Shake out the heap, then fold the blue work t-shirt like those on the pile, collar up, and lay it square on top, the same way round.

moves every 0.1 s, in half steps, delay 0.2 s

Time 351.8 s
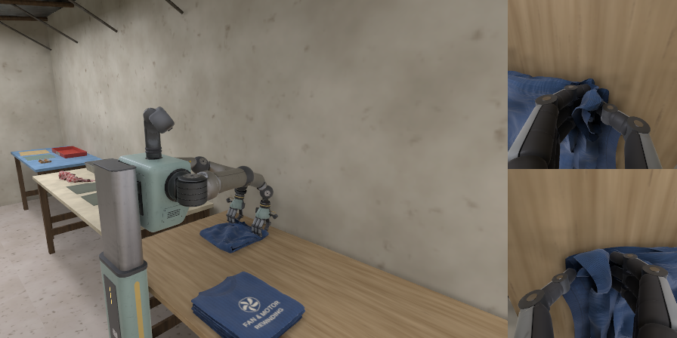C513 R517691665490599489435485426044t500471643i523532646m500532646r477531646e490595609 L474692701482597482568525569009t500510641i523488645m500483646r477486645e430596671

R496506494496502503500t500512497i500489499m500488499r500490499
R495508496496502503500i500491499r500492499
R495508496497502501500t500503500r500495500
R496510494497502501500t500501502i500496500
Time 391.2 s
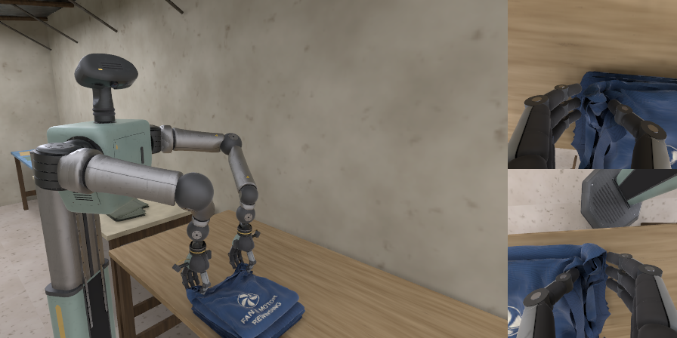C513 R452672508495600505429493570039t500471645i523528647m500527647r477528647e462559444 L492673548495600504571507430031t500527643i523479645m500478645r477479645e476555598

Lt500497500i500504500m500504500r500503500
Lt500502502i500502501m500502501r500501501
R497502496 Lt500504502i500500501m500501501
Lt500504502i500500501m500500501r500500501
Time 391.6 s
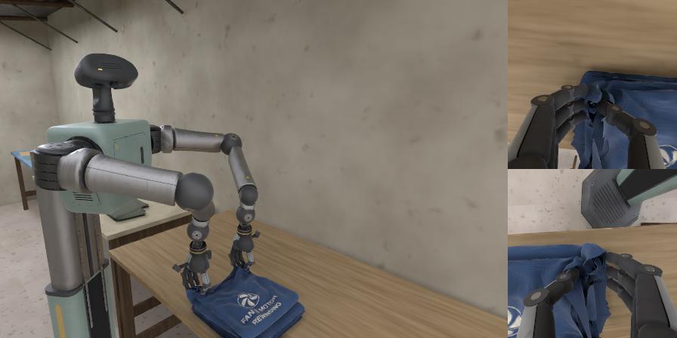C513 R452672507495600505429493570039t500471645i523528647m500528647r477528647e462559443 L492673548495600504571507430015t500517641i523485645m500484645r477485645e476555598

Lt500504502r500500501
Li500500501
Lt500503502
hold
Lm500500501
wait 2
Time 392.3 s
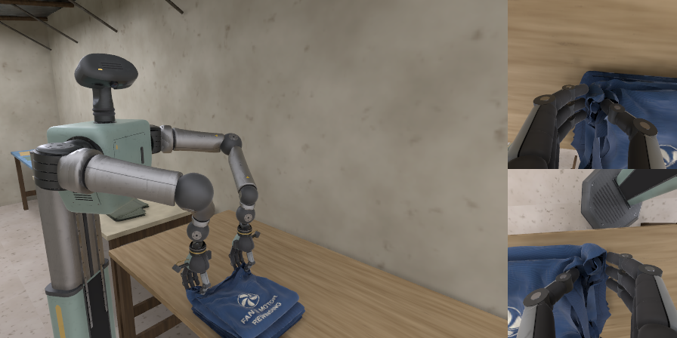C513 R452672507495600505429493570039t500471645i523528647m500528647r477528647e462559443 L492673548495600504571507430021t500523645i523485646m500484647r477485646e476555598

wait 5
R498502499 L498502499
R497504501
R495508502 L495504502503500499500
R491508505 L490504507
R488506507 L488504507
R486504511 L487504509
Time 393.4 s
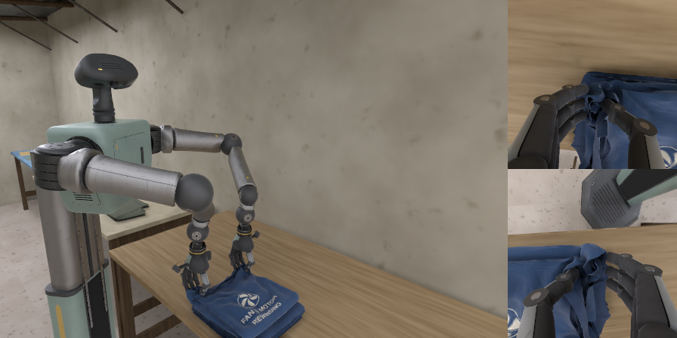C513 R451673508495600505429493570039t500471645i523528647m500528647r477528647e462560444 L491673548495600505571507430021t500523645i523485646m500484647r477485646e476555598

R485504513 L484502510
R486504511t500500499 L484502510
R484502510 L487502509
R484502510 L487504509
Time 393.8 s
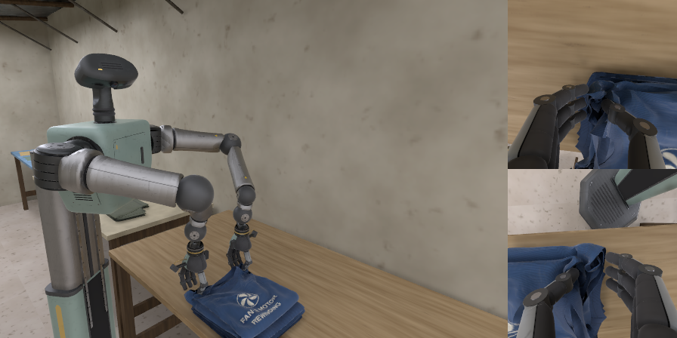C513 R449674511495600505429493570039t500470645i523528647m500528647r477528647e462562447 L488674551495600505571507430021t500523645i523485646m500484647r477485646e475555601

R484504510 L486504511
R486504511 L485504513t500499500i500495500m500496500r500495500
R486504511 L485504513t500503500i500491500m500492500r500491500
R486504511 L484504510t500506500i500488500m500489500r500489500
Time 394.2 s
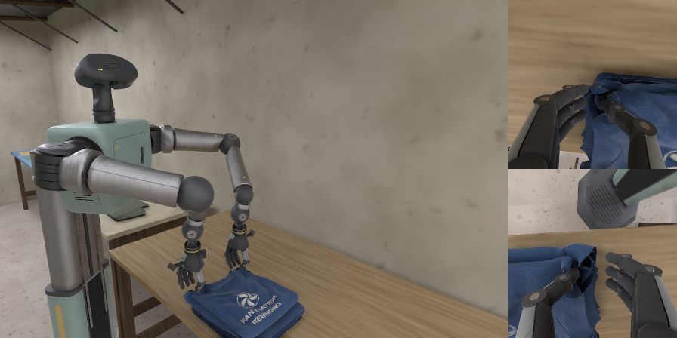C513 R446674513495600505429493570039t500470644i523528647m500528647r477528647e462563449 L486674554495600505571507430022t500523645i523484646m500483647r477484646e474555604

R484504510 L484504510t500507500r500491500
R484504510 L486502511500498500500
R484504510 L484502510
R486504511 L484502510e488510521
